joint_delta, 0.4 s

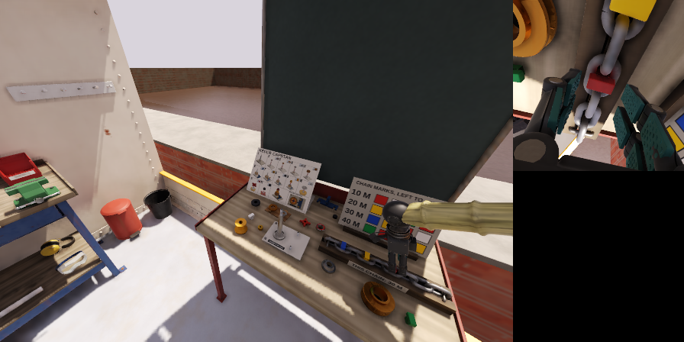R joints 127 49 30 115 -87 -71 -18, 633 -400 911, -8 -30 -95, 95 -32 2, 52. Torso joints 674. Base. Camera 138 21 1546, 83 21 -52, 25 -97 0

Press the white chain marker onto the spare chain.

R490428554510498517604500 B500500500
